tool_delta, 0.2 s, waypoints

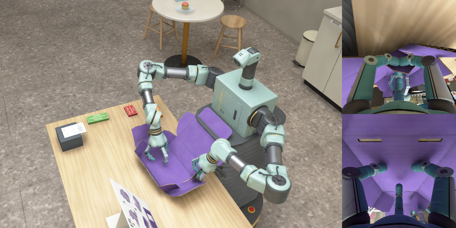R 2 1310 1116, 18 94 -30, 98 -17 5, 59, tips 0 -37 139, 33 19 139, -32 19 140. L 183 1269 998, -31 94 17, -18 12 -98, 0, tips 0 6 132, 5 -2 132, -10 -6 132. Base. Camera 2127, 3 67 74, 100 -4 0

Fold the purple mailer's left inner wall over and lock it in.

R503500508499500501508t500497502i508502503m500500499 L488504502508520503514t500483484i477512475m524514475 B500500500
